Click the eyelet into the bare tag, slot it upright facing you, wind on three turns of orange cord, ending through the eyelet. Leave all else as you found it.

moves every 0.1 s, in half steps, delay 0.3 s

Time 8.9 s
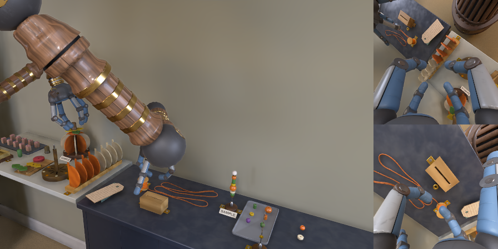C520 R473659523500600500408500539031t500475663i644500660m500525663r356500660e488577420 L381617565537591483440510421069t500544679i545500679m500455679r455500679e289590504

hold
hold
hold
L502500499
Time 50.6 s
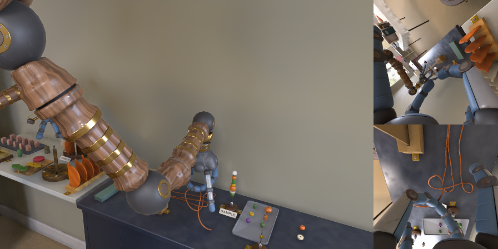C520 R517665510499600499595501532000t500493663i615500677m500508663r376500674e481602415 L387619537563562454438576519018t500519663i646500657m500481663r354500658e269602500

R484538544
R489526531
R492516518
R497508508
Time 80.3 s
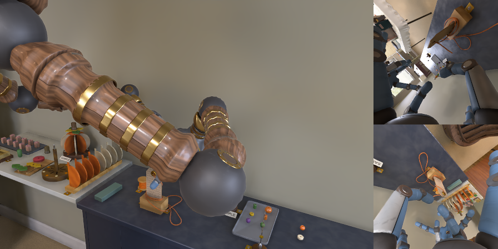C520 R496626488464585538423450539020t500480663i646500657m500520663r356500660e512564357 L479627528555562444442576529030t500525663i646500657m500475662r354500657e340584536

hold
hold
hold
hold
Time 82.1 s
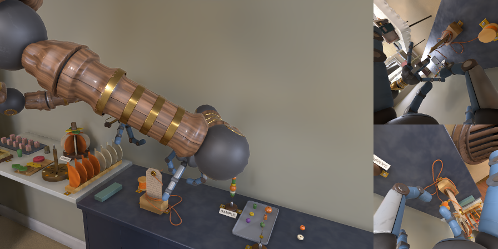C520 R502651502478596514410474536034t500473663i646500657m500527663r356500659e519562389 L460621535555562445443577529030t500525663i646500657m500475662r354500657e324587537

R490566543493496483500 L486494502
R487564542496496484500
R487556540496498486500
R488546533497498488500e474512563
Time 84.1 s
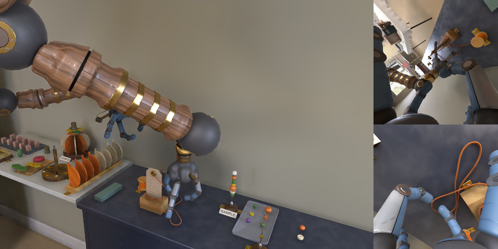C520 R500682520497600501405496531024t500479663i646500657m500522663r357500660e509570423 L453618537555562444443576529030t500525663i646500657m500475662r354500657e319587537

R497506499t500505500m500494499
Rt500505500m500494500
Rt500505500m500495500
Rt500505500m500495500
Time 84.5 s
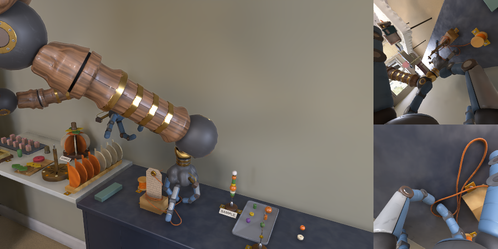C520 R500685520497600501405497531011t500485663i646500657m500515663r357500660e507571424 L453618537555562444443576529030t500525663i646500657m500475662r354500657e319587537

Rt500505500m500494499
Rt500505500m500495500
Rt500501499i499500501m500497498
Rt500504497i497500503m500493495r501500500
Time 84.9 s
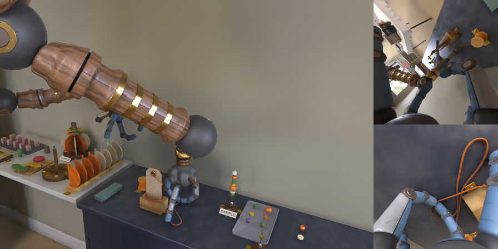C520 R500686520497600501405497531000t500491663i646500657m500509663r357500660e507571424 L453618537555562444443576529030t500525663i646500657m500475662r354500657e319587537

Rt500506495i493500506m500490492r505500504
R499496498i492500506r508500506
R499492498i492500506r507500505
R500484496499500498500i492500506r505500504
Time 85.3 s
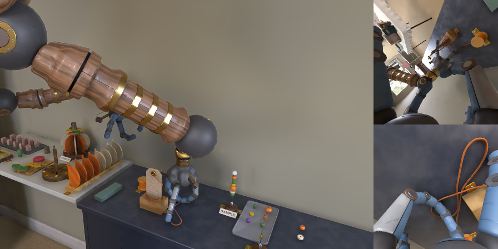C520 R500686520497600501405497531000t500492663i643500660m500508663r361500664e507571424 L453618537555562444443576529030t500525663i646500657m500475662r354500657e319587537

R502474490498500496500i492500505r503500502
R508460482497500497500i492500505e518476492
R511446474497500497500i492500505e525468483
R512440467499502498500i492500505r498500499e525472472
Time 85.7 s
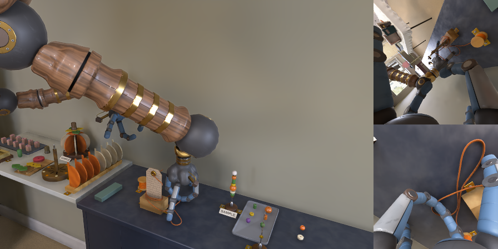C520 R500683520498600501405498531000t500492663i635500666m500508663r371500671e508571423 L453618537555562444443576529030t500525663i646500657m500475662r354500657e319587537

R512440462500506500500i492500504e524474464
R511442459498510501500i492500504
R512444456498516501500i493500504
R510448452498520501500i495500503
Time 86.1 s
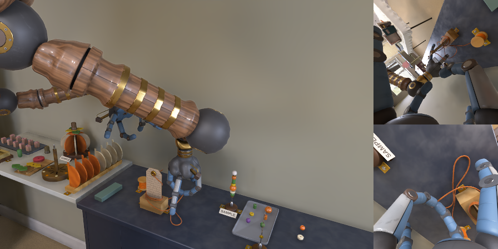C520 R503670513500600501406500533000t500492663i624500673m500508663r372500672e515563414 L453618537555562444443577529030t500525663i646500657m500475662r354500657e319587537

R510454450498522501500i496500502
R512458445498522501500
R515464442500522500500
R518478445500524500500
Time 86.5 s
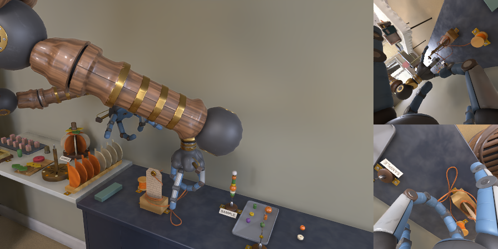C520 R506659502500600500411500546000t500492663i617500676m500508663r371500671e519559402 L453618537555562444443577529030t500525663i646500657m500475662r354500657e319587537

R522492450498524501500e502498458
R527514465498520501500e497506477
R529534486498514501500e493516499
R524548505498508501500e489522520
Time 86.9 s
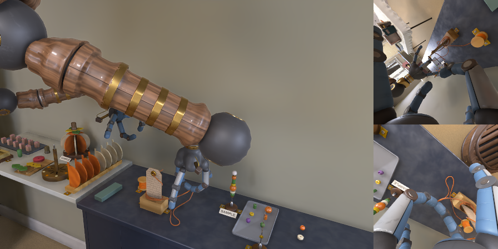C520 R511654490500600501421500562000t500492663i615500677m500508663r371500671e521558388 L453618537555562444443576529030t500525663i646500657m500475662r354500657e319587537

R519554520e489524535
R513558527e487524542
R507558527
R504552524
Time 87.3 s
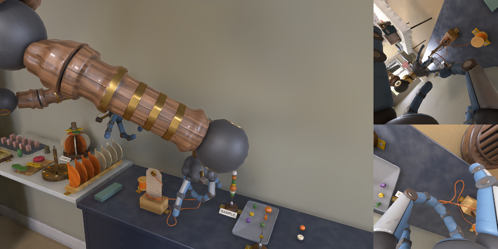C520 R517664490499600499426500567000t500492663i615500677m500508663r371500671e518562390 L454618537555562444442576529030t500525663i646500657m500475662r354500657e319587537

R500546522
R499538518
R495530515
R496518510
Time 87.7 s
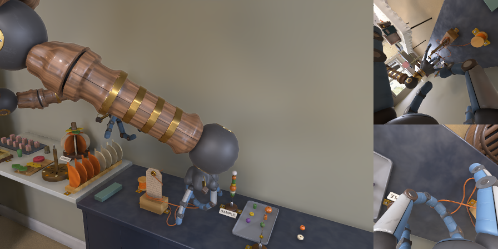C520 R518676496499600499426500567000t500492663i615500677m500508663r371500671e515568399 L454618537555562444443576529030t500525663i646500657m500475662r354500657e319587537

R496508506
hold
R497498499502500499500
R497498499
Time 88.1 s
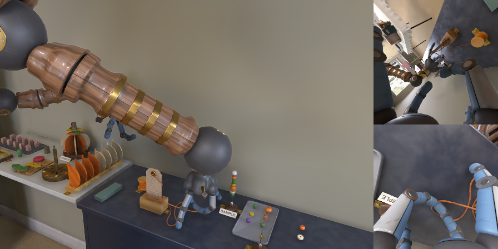C520 R518682499499600499426500567000t500492663i615500677m500508663r371500671e513571402 L453618537555562444443576529030t500525663i646500657m500475662r354500657e319587537

hold
Rt500505496m500491493
R498496501t500499498i508500496m500498496r496500497
Rt500487500i517500491m500511499r493500495
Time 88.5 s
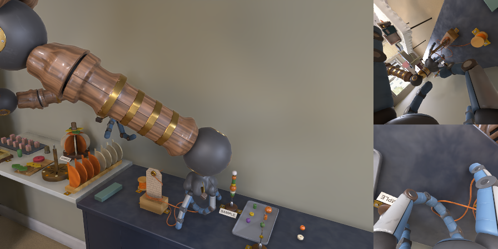C520 R518682499500600500426500567000t500492663i615500677m500508663r371500671e513571402 L453618537555562444443576529030t500525663i646500657m500475662r354500657e319587537

R497494499t500481500i523500486m500520500r486500489
R497494499t500481501i518500489m500521501r487500490
R499492498i514500490r490500491
R497486499i510500493
R497474497500498500500r497500497
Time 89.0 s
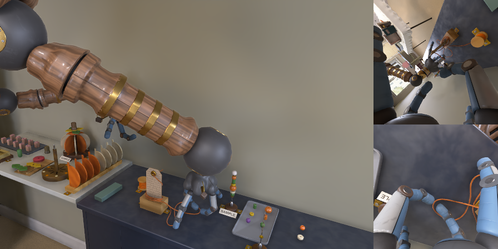C520 R518681499500600500426500567028t500475663i636500665m500523662r359500662e513571402 L453618537555562444443576529030t500525663i646500657m500475662r354500657e319587537

R496462495500496500500r497500497e512480497
R494448490503492503500i501500499r497500497e517472484
R489434483505486507500r497500497
R485424476506482508500r497500497
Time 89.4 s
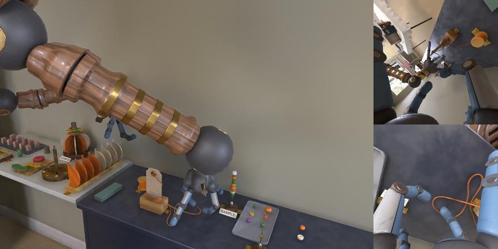C520 R518676498500600500425500566040t500471663i645500659m500530662r358500661e515568400 L454618537555562444443576529030t500525663i646500657m500475662r354500657e319587537

R485418474506478508500r497500497
R484416472506476508500r497500497
R482416473505476511500r497500497e518460464
R483418475505478511500r496500497e517458469
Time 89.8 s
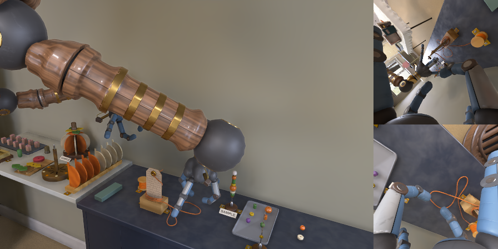C520 R515660494495600505417493555040t500470663i645500659m500530662r361500663e519561390 L453618537555562444443576529030t500525663i646500657m500475662r354500657e319587537

R486426478504480509500
R489446483503484507500
R491464489502490506500r495500496
R493482494r495500496
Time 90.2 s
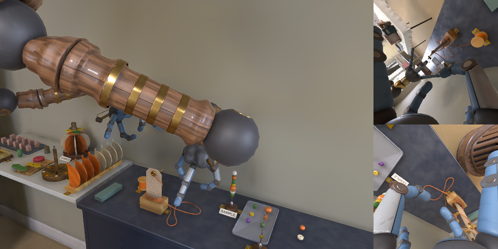C520 R512643488487599507409485540040t500470663i645500659m500530662r361500663e523552381 L453618537555562444443577529030t500525663i646500657m500475662r354500657e319587537

Rr496500496
hold
Rr497500497
Rr497500497
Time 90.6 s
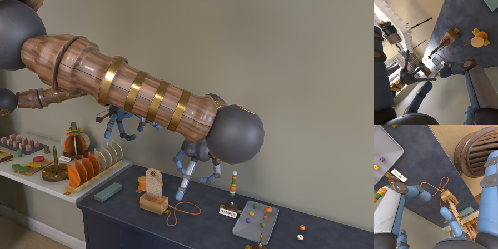C520 R511638487485599508408483535040t500470663i645500659m500530662r356500659e523551378 L453618537555562444443576529030t500525663i646500657m500475662r354500657e319587537

Rr497500497
Rr497500497
Rr497500497
Rr497500497
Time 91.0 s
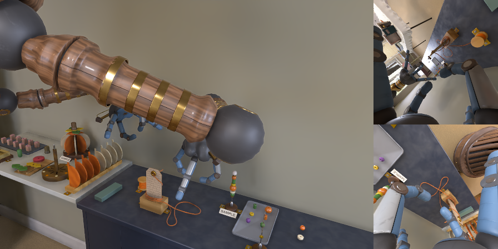C520 R511638487484598507408483535040t500470663i645500659m500530662r358500661e523551378 L454618537555562444443576529030t500525663i646500657m500475662r354500657e319587537

hold
Rr497500497
Rr497500497
Rr497500497
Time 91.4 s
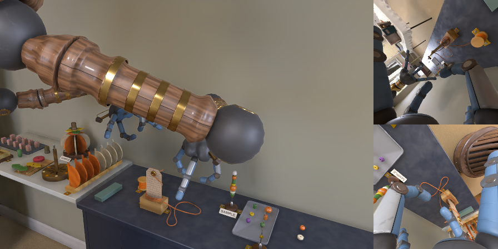C520 R511638487484598507408483535040t500470663i645500659m500530662r360500663e523551378 L454618537555562444443576529030t500525663i646500657m500475662r354500657e319587537

Rr497500497
Rr497500497
Rr496500496
hold
Rr494500495
hold
hold
Rr495500496
Rr495500496
Rr495500496
Rr495500496
hold
hold
Rr498500498
done
